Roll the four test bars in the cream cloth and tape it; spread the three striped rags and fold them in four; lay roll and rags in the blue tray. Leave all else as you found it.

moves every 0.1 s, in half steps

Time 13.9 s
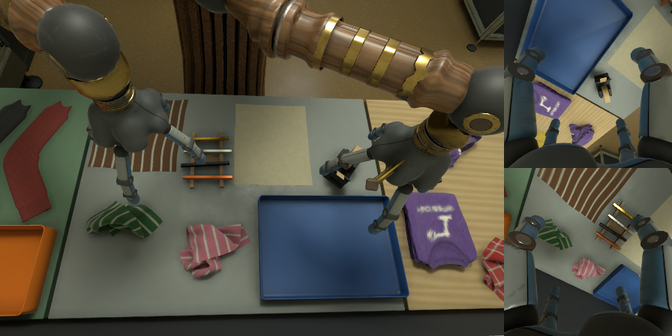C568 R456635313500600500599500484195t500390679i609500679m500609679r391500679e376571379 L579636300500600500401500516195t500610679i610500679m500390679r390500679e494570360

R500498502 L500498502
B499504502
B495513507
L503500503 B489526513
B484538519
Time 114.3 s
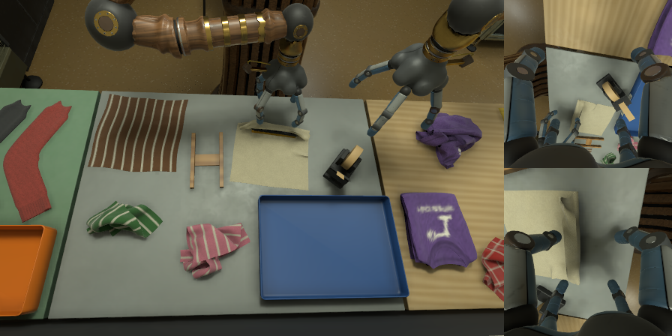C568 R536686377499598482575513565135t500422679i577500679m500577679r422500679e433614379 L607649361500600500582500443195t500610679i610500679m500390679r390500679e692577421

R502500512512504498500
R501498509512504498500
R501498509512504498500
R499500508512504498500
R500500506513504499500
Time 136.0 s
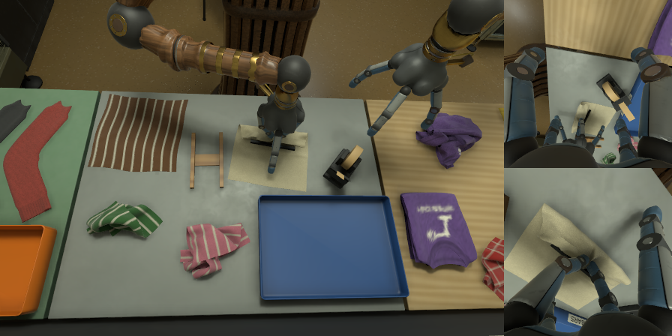C568 R534693357500600500599500488000t500489681i627500673m501508681r373500672e436627393 L607649361500600500582500443195t500610679i610500679m500390679r390500679e692577421

R498492504r507500504
R500484506497500501500r507500504
R499478508496500500500r505500502
R499480508496500500500
R498482510496500500500r502500501
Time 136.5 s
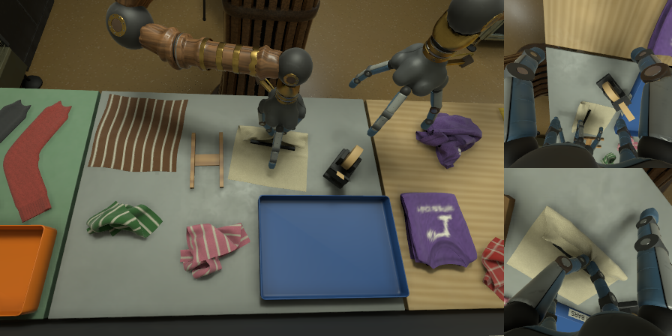C568 R534690358500600497599500488000t500489681i624500674m500508681r382500676e435626393 L607649361500600500582500443195t500610679i610500679m500390679r390500679e692577421

R501486513496500500500r503500501
R501488518496500500500
R500490522496500500500
R501490524
R502492527497500501500
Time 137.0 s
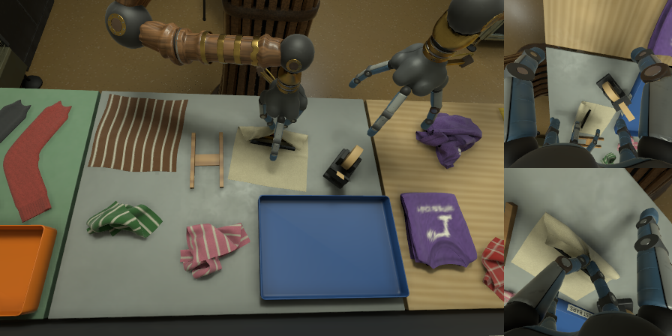C568 R535687363500600494599500488000t500489681i624500674m500508681r385500677e435627394 L607649361500600500582500443195t500610679i610500679m500390679r390500679e692577421

R502496527495500502500
R501500529495500502500
R501502529496500500500
R503506529496500500500
R502508531496500500500
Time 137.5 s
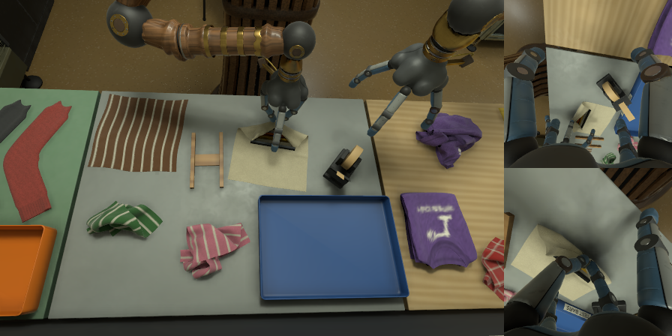C568 R536687370498599489599500487000t500489681i624500674m500508681r385500677e435628396 L607649361500600500582500443195t500610679i610500679m500390679r390500679e692577421

R500510530496500500500
R502510527
R503510525497500501500
R502510522497500501500
R500512522497500501500
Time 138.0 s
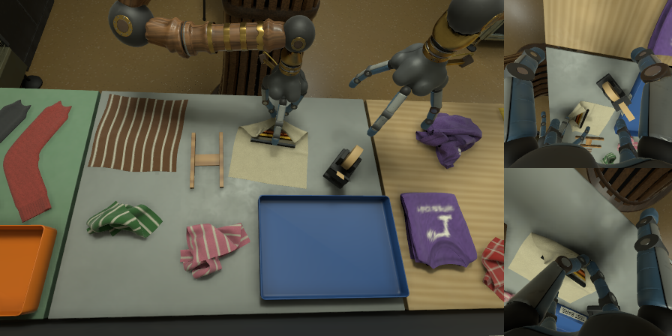C568 R536690376498599486599500487000t500489681i624500674m500508681r385500677e435629398 L607649361500600500582500443195t500610679i610500679m500390679r390500679e692577421

R500514520498500499500
R499512517498500499500
R499510517497500501500
R499510513
R501508509498500499500
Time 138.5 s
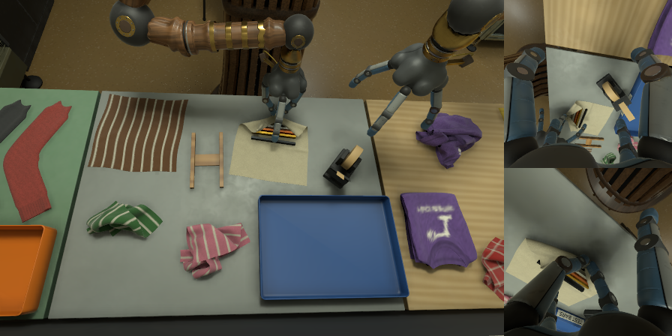C568 R537694380497599483599501487000t500489681i624500674m500508681r385500677e435630399 L607649361500600500582500443195t500610679i610500679m500390679r390500679e692577421

hold
hold
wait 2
Rm500478486r499500500
Rt500508493i510500494m500488491r492500496
Rt500492497i517500488m500507496r483500491
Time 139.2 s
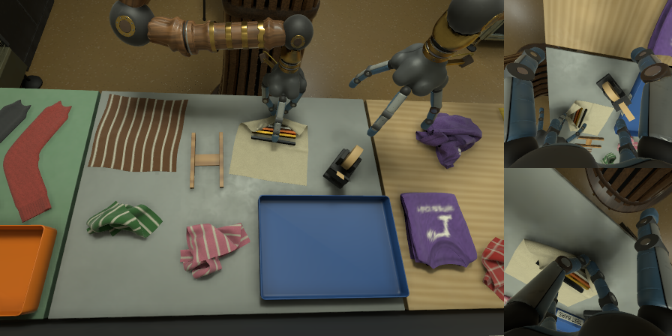C568 R537694380498598483599500487000t500489681i625500674m500509681r383500676e435630399 L607649361500600500582500443195t500610679i610500679m500390679r390500679e692577421

Rt500485499i514500490m500520498r478500487
Rt500481500i515500488m500523500r481500487
Rm500517502r485500489
R497500501t500495500
Rr495500496
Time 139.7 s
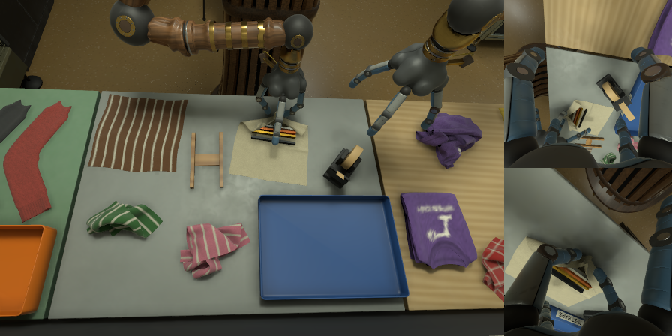C568 R537694381498599483599500487040t500470679i645500659m500529679r355500658e435630400 L607649361500600500582500443195t500610679i610500679m500390679r390500679e692577421

Ri501500499
hold
hold
R498492504i502500498
R497486503503500499500i502500498
R497480501
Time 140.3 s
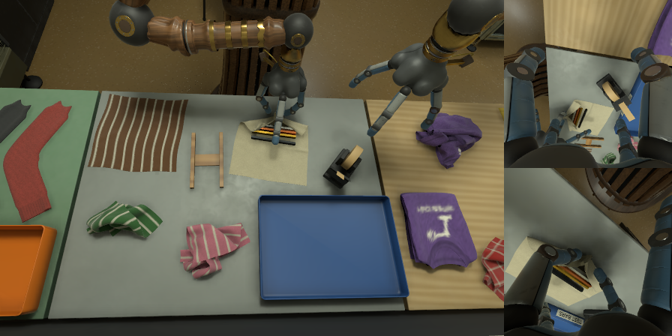C568 R537693381498599484599500487040t500470679i644500659m500530679r354500658e434630399 L607649361500600500582500443195t500610679i610500679m500390679r390500679e692577421

R497476501503500499500
R497474501504500500500i503500497
R494476500
R489476500504496502500
R482476497504492502500
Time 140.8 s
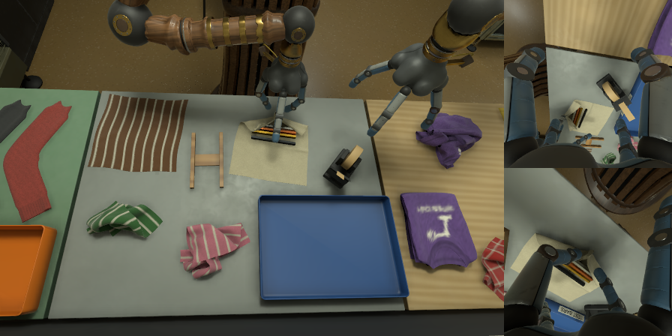C568 R536687380498599487599500488040t500470679i644500660m500530679r354500658e434629398 L607649361500600500582500443195t500610679i610500679m500390679r390500679e692577421

R474474494504490500500
R465474490506490500500
R455474488506490500500
R449474487504490500500
R447476487504492500500
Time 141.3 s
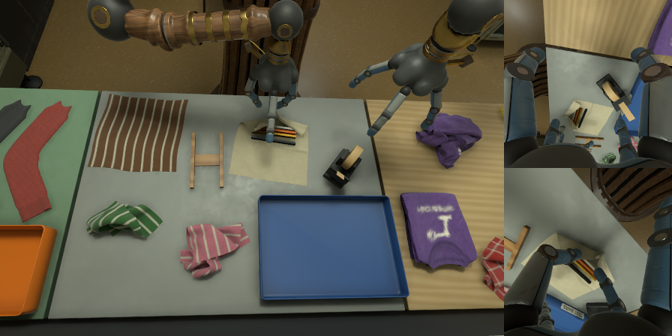C568 R526680377499600491600501498040t500470679i644500660m500530679r354500658e424623396 L607649361500600500582500443195t500610679i610500679m500390679r390500679e692577421

R448476485504492500500
R450478486504492502500
R453480487504494502500e464480504
R462486488
R471490492502498501500
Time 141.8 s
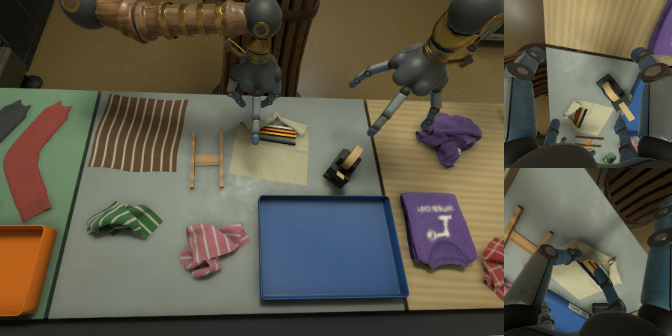C568 R513675374500600494600501504040t500470679i644500660m500530679r354500658e412616397 L607650361500600500582500443195t500610679i610500679m500390679r390500679e692577421

R482494497
hold
hold
R499498502
hold
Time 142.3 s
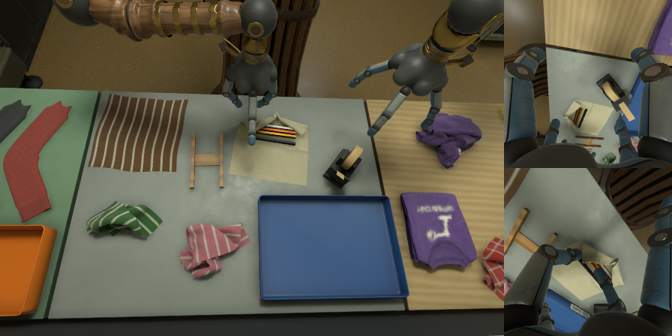C568 R511674373499600495600501505040t500470679i644500660m500530679r354500658e411615397 L607649361500600500582500443195t500610679i610500679m500390679r390500679e692577421

Li506500498r494500498
Li518500492r484500493
Li525500487r474500486
Li521500488r473500483
Li516500489r481500487
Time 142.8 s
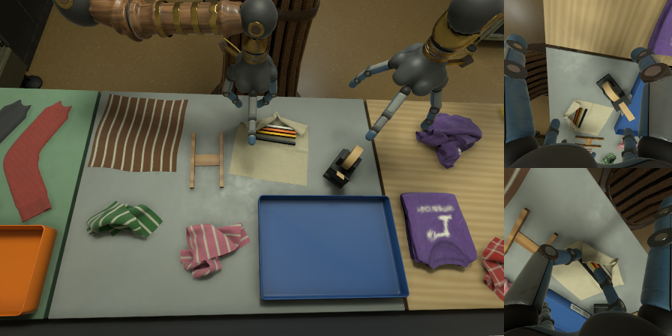C568 R511674373499600495600501505040t500470679i644500660m500530679r354500658e411615397 L607649361500600500582500443195t500610679i633500667m500390679r366500666e692577421

Li513500490r489500492
Lr495500496
Lr498500498
Rt500502500i502500498m500498500 Lt500497500m500503500
R500500500500498500500t500503499m500496499r501500500 L497498503t500492500m500509500
R501502498t500501500m500498500r500501500 Lt500488500m500512500
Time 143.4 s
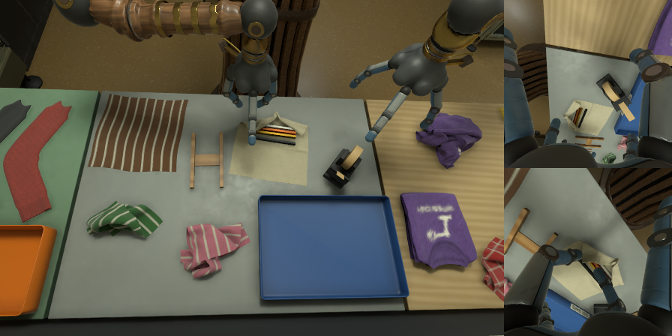C568 R512674373499600495600501505037t500472679i643500660m500528679r355500658e411615397 L607649361500600500582500443192t500606679i646500658m500394679r355500658e692577421

R501502498500494500500t500504498i502500498m500495498r501500500 L495500502t500490500m500511500
R501502498500492500500t500500501i504500496m500500501r499500499 L495502502t500493500m500511500
R502502496500490500500t500499501 Lt500495500m500511500
R502502494500486500500t500498501 L495500502t500495500m500511500
R502504494500484500500i503500497 L494500504500498500500t500494500m500511500
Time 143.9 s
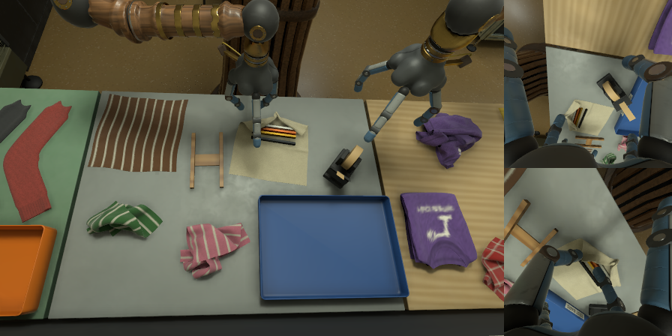C568 R512675371499600495599502514035t500472679i642500661m500527679r354500657e411613394 L606650361500600500582500443160t500592679i646500658m500413679r354500658e691578420

R502506494500482500500 L494502504t500492500m500511500
R503506497502480501500 L494502504500498500500t500492500m500512500
R504504495503478499500i503500497 L492502503t500492500m500512500
R503504493501476498500 L492502503500498500500t500492500m500512500
R502506494500474500500i503500497 Lt500492500m500512500
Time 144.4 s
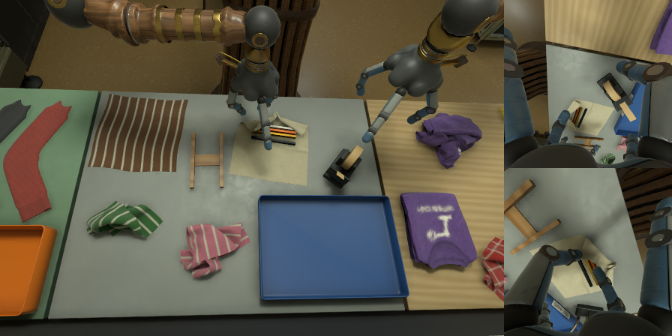C568 R514676369500600496594501533036t500472679i640500662m500527679r354500657e411609389 L605651361500600500583500445130t500580679i646500658m500430679r354500658e691579420

R504508495500474500500i503500497 L494502504500498500500t500492500m500512500
R502508494502472501500i503500497 L492502503t500492500m500512500
R502506494502470501500i503500497 L492502503498498499500t500490500m500512500
R503506493500468500500i503500497 L495502502498496499500t500489500m500512500
R502508494501468498500i504500496 L494502504t500488500m500513500
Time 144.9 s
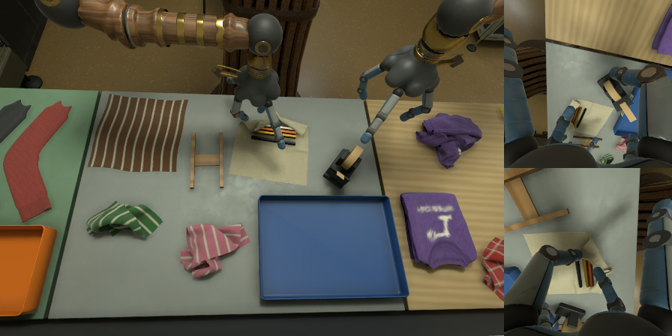C568 R515678368500600497583502555036t500472679i638500665m500527679r354500657e412603382 L604652362500600500584500446101t500567679i646500658m500447679r354500658e690580419

R502508494503468499500 L494500504500498500500t500488500m500513500
R502508494502466501500i506500495 L494500504500498500500t500487500m500513500
R502508494502466501500 L495502502500496500500t500487500m500506500
R503508497502464501500 L495502502t500487500m500505500
R502508496500464500500i505500496 L494502504500498500500t500487500
